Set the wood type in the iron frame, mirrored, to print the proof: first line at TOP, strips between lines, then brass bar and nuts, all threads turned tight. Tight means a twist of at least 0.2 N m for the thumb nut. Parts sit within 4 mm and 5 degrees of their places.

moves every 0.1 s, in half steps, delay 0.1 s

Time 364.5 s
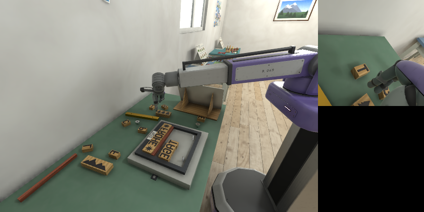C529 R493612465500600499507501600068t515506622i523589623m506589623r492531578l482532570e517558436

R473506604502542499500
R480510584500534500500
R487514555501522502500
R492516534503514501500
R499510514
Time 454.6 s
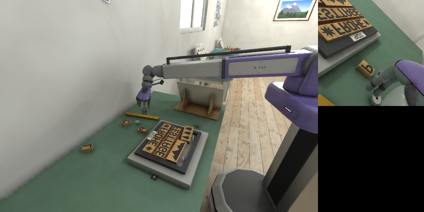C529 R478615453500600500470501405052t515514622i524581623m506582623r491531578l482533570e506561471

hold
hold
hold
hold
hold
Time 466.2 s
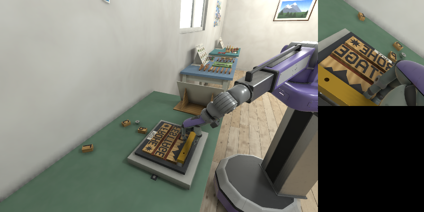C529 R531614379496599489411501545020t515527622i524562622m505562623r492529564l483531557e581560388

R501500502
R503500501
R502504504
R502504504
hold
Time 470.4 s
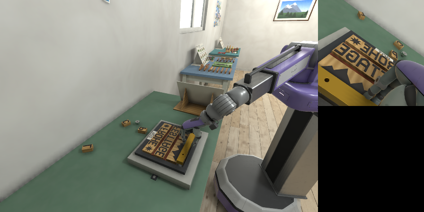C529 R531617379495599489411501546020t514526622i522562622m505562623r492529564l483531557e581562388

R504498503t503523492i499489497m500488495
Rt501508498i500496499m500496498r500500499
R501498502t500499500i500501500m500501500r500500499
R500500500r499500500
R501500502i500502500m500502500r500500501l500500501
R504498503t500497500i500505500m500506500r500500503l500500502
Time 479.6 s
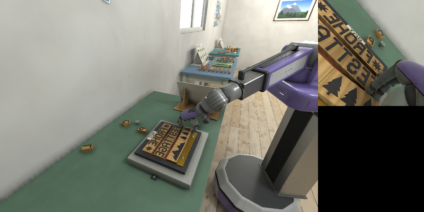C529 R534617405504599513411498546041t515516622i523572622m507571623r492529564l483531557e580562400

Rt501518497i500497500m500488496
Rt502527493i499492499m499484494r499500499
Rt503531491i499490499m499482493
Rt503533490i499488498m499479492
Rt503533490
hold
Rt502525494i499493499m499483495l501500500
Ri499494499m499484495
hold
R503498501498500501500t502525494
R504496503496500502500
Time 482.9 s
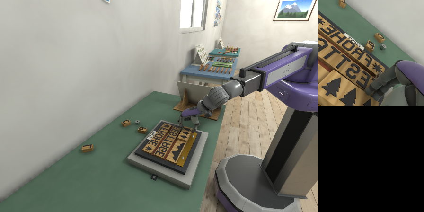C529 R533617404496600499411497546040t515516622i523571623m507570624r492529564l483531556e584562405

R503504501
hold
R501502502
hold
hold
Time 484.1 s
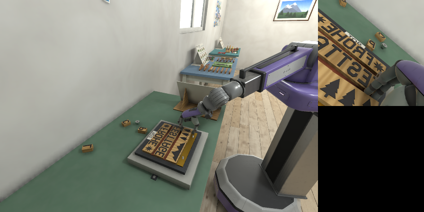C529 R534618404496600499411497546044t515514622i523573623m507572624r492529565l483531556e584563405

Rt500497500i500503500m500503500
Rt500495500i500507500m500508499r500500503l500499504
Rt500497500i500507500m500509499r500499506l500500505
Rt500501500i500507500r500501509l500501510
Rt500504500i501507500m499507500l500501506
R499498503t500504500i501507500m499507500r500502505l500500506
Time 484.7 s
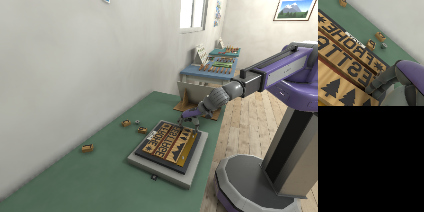C529 R534618404496600498411497546051t515511622i523576623m507577622r492529572l483531563e585563405

Ri501508500r499502504l500500505
R499498503i501508500m500507501r499501503
Ri500501500m500507501r500501503
R501498502i500498500r500500501l500501502
Ri500497500m501508501
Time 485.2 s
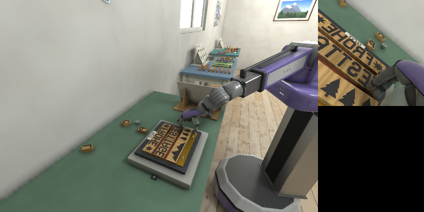C529 R534617404496600499411497546052t515514622i524583623m506579622r491531578l482531569e585562405

R501496502
R501494502l500501501
R501484502m500498500
R501476502m500495500
R501474502
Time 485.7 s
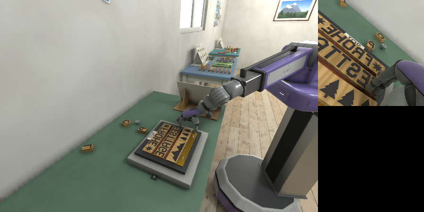C529 R534616404496600498411497546055t515514622i524581623m507586623r491531578l482532570e585561405

R501478502m500497500
R501486502m500498500
hold
hold
hold
R495500507502500504500
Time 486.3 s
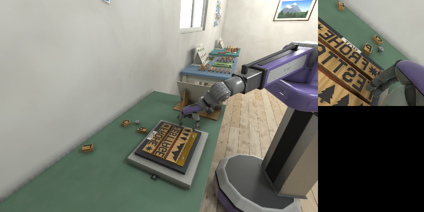C529 R534612404496600499411497546052t515514622i524581623m507581623r491531578l482532570e585558405

R487500514505500506500
R478502518508500507500
R473504521508500507500
R477504521506500508500
R486504516505500506500
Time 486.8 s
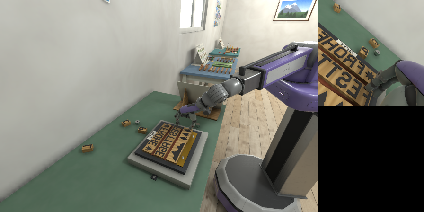C529 R529613408491600504412490546052t515514622i524581623m507581623r491531578l482532570e582561406

R493508508
R499510503
R501510502
R503508501
R501506502
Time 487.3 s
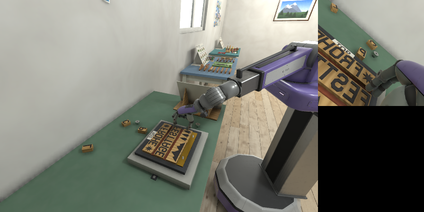C529 R527615409489599506412488546052t515514622i524581623m507581623r491531578l482532570e581563406

R501504502
R501506502
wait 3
R499496503t500499500m500501500
R501488502
R501478502
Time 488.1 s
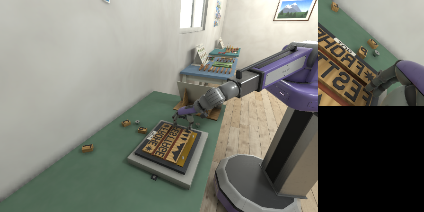C529 R527616409490599505412488546051t515514622i524581623m507581623r491531578l482532570e581563407

R501470502
R501458502
R503448501
R503448501
R501460502
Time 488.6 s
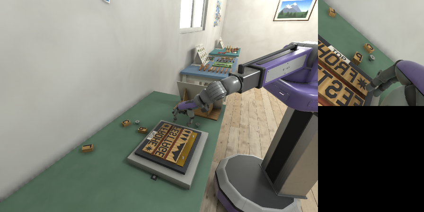C529 R527606409489599506412488546052t515514622i524581623m507581623r491531578l482532570e582554407

R501476502
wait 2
R501498502
hold
Rt500499500i499501500m500499500
Rt500494501i498507500m499490497
Rt500486501i495515498m498477489
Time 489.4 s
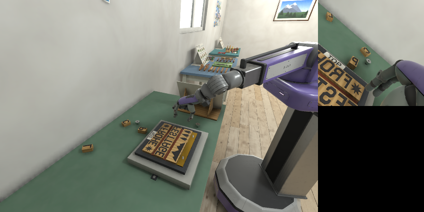C529 R527602409489599506412488546052t515514622i524581623m507581623r491531578l482532570e582552407

Rt500483501i493519496m499465478
Rt500482499i494516496m501466469
Rt500488499i496509497
hold
Rm500497494
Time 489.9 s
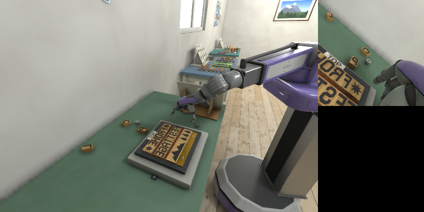C529 R527602409489599506412488546064t515491622i516603619m506538591r491531578l482532570e582552407

hold
R494500505500498500500t500503500i500497501m500499498
R483502511500494500500t500507500i500494502
R467504519499488498500t500510500i500491503
R453506527499484498500t500511500i500490503
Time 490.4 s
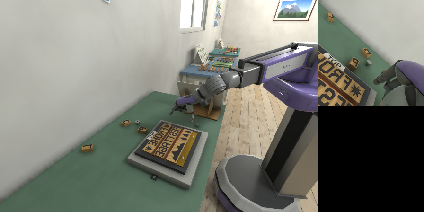C529 R524603411490599505410488542056t515496622i516598620m506536587r491531578l482532570e579552409

R433508535498476496500t500511500i499490502
R413512546498468496500t500511500i499489502
R397514554497464495500t500510500i500489501
R390516558497460495500t500508500i500495501
R390516558498460496500t500506500i500495500
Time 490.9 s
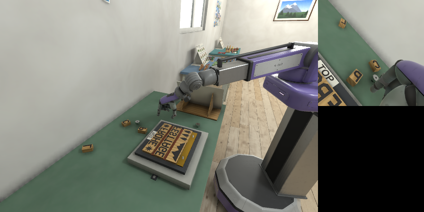C529 R501606422494600501401494515032t515512622i515582623m506536587r491531578l482532570e557554425

R390516558498460496500t500498500i500495500m500500499r500500499
R390516558498460496500t501506499i501485499m500499497r500499497l501500498
R392518557500462496500t500496500i500499500m499500500r500500499l500500501
R404518550500466496500t500500499i500503500m500500501
R424518540499472498500t499500500r500500501
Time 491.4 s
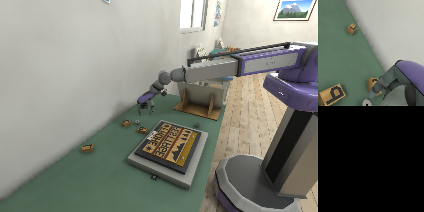C529 R476611434498600500401498484026t515514622i516574623m506536586r491531577l482532569e531557442

R445518529500480500500t500502500
R466520518500486500500
R483516511
R497506506500498500500
R501500502
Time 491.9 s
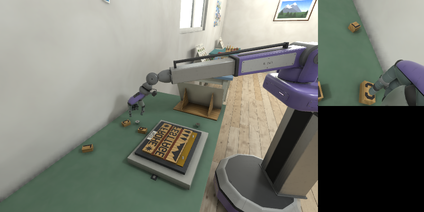C529 R465616440500600500404500471028t515515622i515579623m506536587r491531578l481532571e515562451

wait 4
R503496501
hold
hold
hold
R504514498t500503500i500496500
R504532498t500505500i500495500
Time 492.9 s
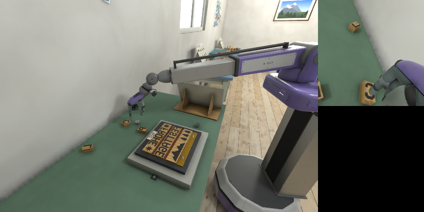C529 R465616439500600500404500471028t515515622i515579623m506536587r491531578l481532571e515562451

R504540498500498500500i500495500
R502536499i500496500
R502530499i500496500
R503524501t500501500i500496500
R503516501t500504500i500496500
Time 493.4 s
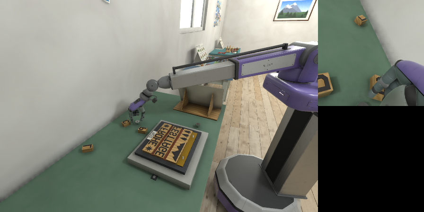C529 R465627439500600500405500470019t515520622i516571623m506536587r491531578l481532571e515571450

R501510502t500505500i500496500
R501506502t500505500i500495500
Rt500505500i500495500
R503500501t500505500i500495499
Rt499505500i500495499
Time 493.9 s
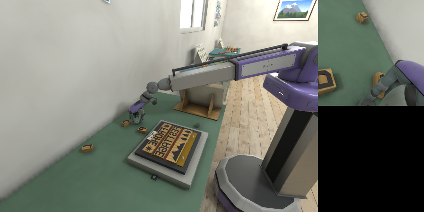C529 R465629439500600500405500470009t515526622i516565623m506536587r491531578l481532571e515573450

Rt500501500i499500500
Rt501505498i501496499m500500499r500500498l501500499
Rt501510496i501491498m500498496r500499496l502500497
R501490502t501512496i502488497l502499496
R503474501m500498496r500499496l502499496
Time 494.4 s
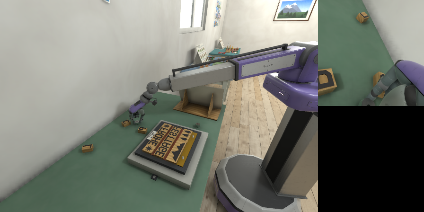C529 R465628439500600500405500470006t515528621i516564622m506535584r491530576l482532568e515573450

R507454496500498500500m500498496r500499496l502499496
R512436489500496500500m500498496r500499496l501499496
R528428467500488500500m500499496r500499496l501499496
R551432437498480501500m500499496r500499496l501500496
R569448412498472501500m500499496r500499496l501500497
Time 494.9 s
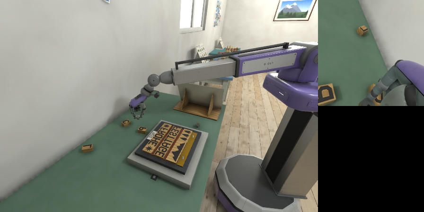C529 R471614431500600500407500462005t515528621i516563622m507533578r492529571l483530561e520560446

R576470399499468498500m500499496r500499496l501500498
R579488393499466498500m500499496r500499496l500500498
R579496393499466498500
R583496391499466498500m500500497r500500496l500501499
R582496394497466499500
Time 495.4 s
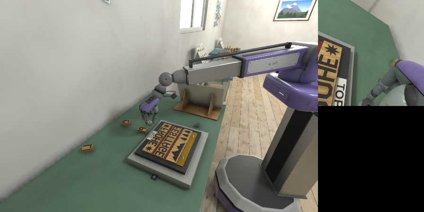C529 R488610407500600500420500439005t515528621i516563622m507532574r492528567l483530558e532556432

R584498393497464499500
R582498394499464498500m500501498r500501498l500501500
R580496395500466500500
R580498395498466501500
R575500402497468499500
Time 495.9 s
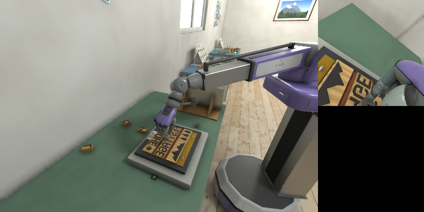C529 R511610376499600500445500417005t515528621i516563622m507533571r492529565l483531557e548556409

R563502417499474498500
R547504439499480498500
R532506458497486499500
R519506476497492499500
R509502491
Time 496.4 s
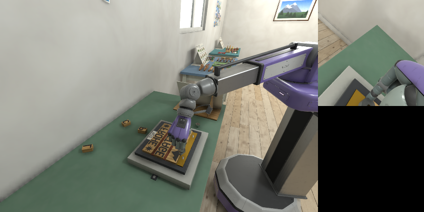C529 R522611361500600500459500409005t515528621i516563622m507533571r492529565l483531557e553557398

hold
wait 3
R503500501
R503504501
R503506501502498499500
R503506501
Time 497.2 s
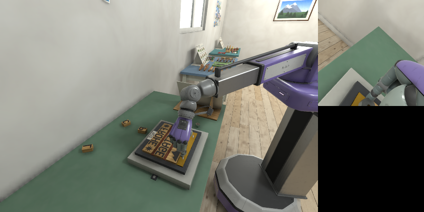C529 R522612361500600500459500409005t515528621i516563622m507533571r492529565l483531557e553558398

R503506501
R503506501
R501506502
R501506502
R501506502
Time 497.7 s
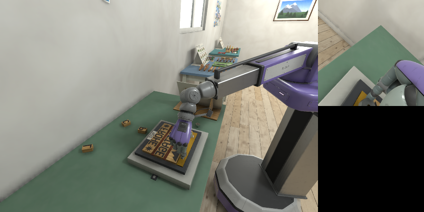C529 R523615361501600500460501408005t515528621i516563622m507533571r492529565l483531557e553560397

R501504502
R501504502
R503504501
R503502501
R502500504501500502500
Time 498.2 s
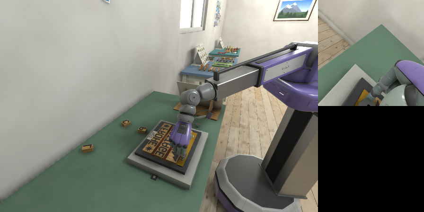C529 R523616361501600500460500408005t515528621i516563622m507533571r492529565l483531557e553562397

R501498502500500500500
hold
hold
hold
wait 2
R501498502501540502500t501508498i501492498m500500499
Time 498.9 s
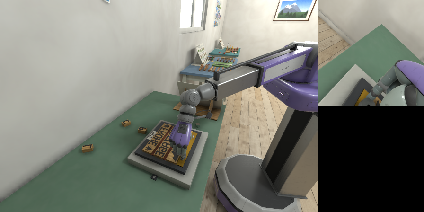C529 R523616361501600500460500408005t515528621i516563622m507533571r492529565l483531557e553562397

R501498502501578502500t500503500i500497500m500500499
R503498501499596503500t499500500i500501500m500500501r500499500
R504498503499590503500t500499500m500500501r500499500
R514500506499560503500i500501500r500500499
R524502515t501499500r500501500
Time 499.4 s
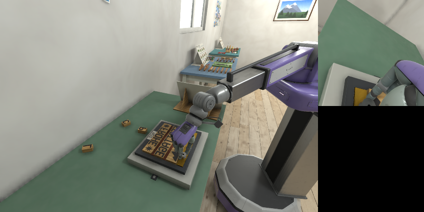C529 R523616361500600500413500451008t514526622i516566623m507533571r492528565l483531557e568561389

R519502535i500498499
R499502546503500501500
R464502521i501487498
R441500482i501488498
R463498461t500499500i500499500m500500505r500500503l500500502
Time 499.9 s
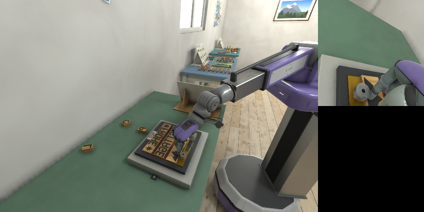C529 R520617366499600500410499455009t515526622i516565622m507533571r492529565l483531557e564562392

R507498458t500499500i499504501m500501505r500499506l500499506
R525496453i499505501
R526498450t509504500m500501503r499501506l500501506
R547498477t514510499m500501503r499501502l500500502
R567498519t512516498m500501503l500501502
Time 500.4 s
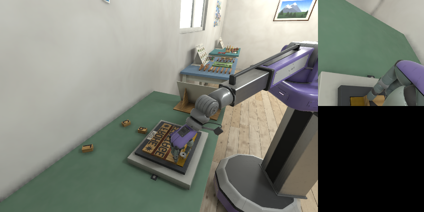C529 R521617355499600501411500455019t512517623i515568623m507534577r492529573l483531564e568562383

R541498544t503505499i500501500m500501503r500501502l500500504
R497498547t498500500i500502500m500501503r500501503
R478498548t497498501m500501503r500501503l500500504
R475498556i498501500m499501506r500501502l500501502
R456498528l500501502
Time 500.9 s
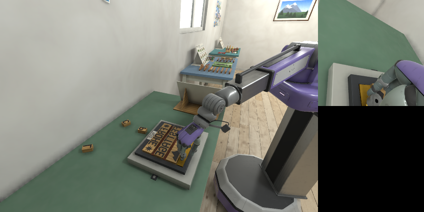C529 R525617364499600500411499455017t516525622i516579623m507535581r492530576l482531568e571562393

R438498485i499491500m500501502
R461498460i500498500m500501502l500501502
R506498456
R526498455
R527498452t509502500l500500501
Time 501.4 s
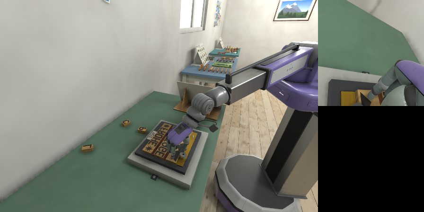C529 R518617360500600501411500455018t505520622i515570623m506536586r492531578l482532570e564562386

R550498478t515508500
R567498516t514515499
R540498542t504506499
R496496548t499501500r499500500
R478498548t497499500
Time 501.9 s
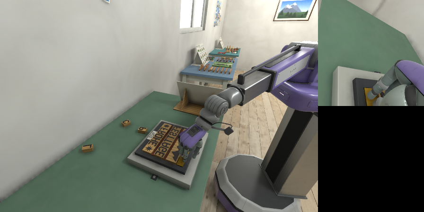C529 R528617360499600500411499455013t518526622i516571623m506536586r492531578l482532570e573562389

R476498553
R457498525t498499500
R438498485i499491499
R463498461i500498499
R507498458
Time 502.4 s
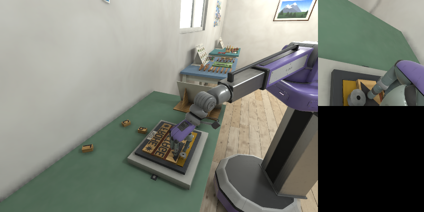C529 R518617365500600500411500455014t515525622i515570623m506536586r491531578l481532570e564562392

R525496453i500502500r501500500
R527498452t509501501
R550498478t515507501
R567498516t516515499
R540498542t505507499
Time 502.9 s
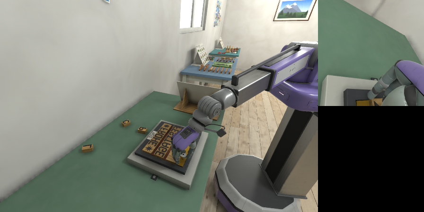C529 R525617356499600501411500455017t515522623i515571623m506537586r492531578l482532570e572562385

R497496547t499501499
R479498550
R477498555t497498500
R456498523i499491500
R436498482i500491500
